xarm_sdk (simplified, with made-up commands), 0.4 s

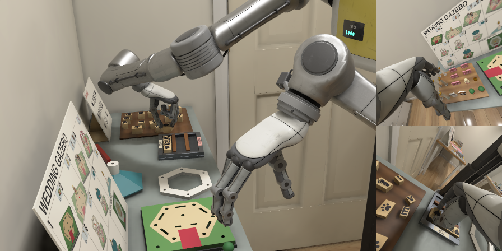R 434 -500 66, 0 1 -100, -93 36 1, 9, tips 16 33 134, 16 68 135, 7 49 67, -11 47 60. L 552 200 218, 0 0 -100, -100 0 0, 104, tips 9 10 133, 25 -112 135, 6 -113 135, -11 -113 131. Base. Camera 866 688 596, -36 -84 -39, -91 41 -5
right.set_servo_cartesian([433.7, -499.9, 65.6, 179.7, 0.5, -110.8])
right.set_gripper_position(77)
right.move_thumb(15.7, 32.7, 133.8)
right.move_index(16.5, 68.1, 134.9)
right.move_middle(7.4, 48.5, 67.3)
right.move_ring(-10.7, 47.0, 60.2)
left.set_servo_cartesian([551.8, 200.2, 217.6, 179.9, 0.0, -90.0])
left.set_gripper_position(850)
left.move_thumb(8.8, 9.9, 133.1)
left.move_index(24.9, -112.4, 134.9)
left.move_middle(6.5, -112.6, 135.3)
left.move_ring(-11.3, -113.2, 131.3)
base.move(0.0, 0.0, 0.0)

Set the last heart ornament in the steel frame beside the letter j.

right.set_servo_cartesian([434.0, -499.6, 55.6, 180.1, 2.0, -111.8])
right.set_gripper_position(0)
right.move_thumb(14.7, 42.8, 130.9)
right.move_index(17.6, 59.0, 132.2)
right.move_ring(-10.7, 47.1, 60.2)
left.set_servo_cartesian([551.9, 200.3, 217.6, 179.9, 0.0, -90.0])
